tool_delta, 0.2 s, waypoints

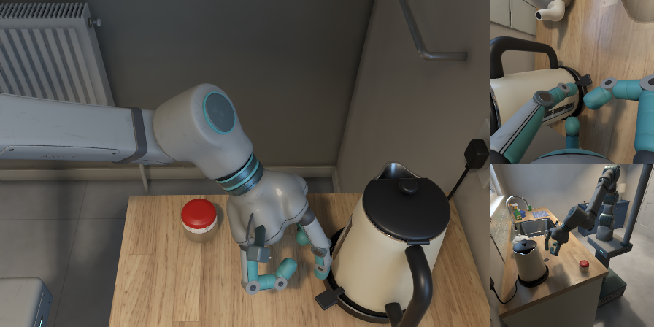R 108 657 347, 58 76 -30, -66 65 37, 19, tips 0 0 179, 25 14 132, -25 14 132. Camera 786, 0 77 64, 100 -1 0

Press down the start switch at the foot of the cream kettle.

R499508531505497494499t500500501i500500500m500500500
